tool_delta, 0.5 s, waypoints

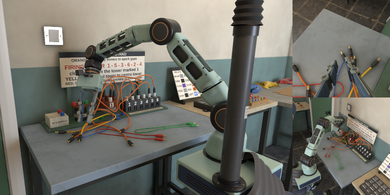R -246 299 883, -8 88 -47, -99 -2 13, 24. Base. Camera 387, 0 23 97, 100 -2 0

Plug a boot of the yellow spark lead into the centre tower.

R492530491518485465500
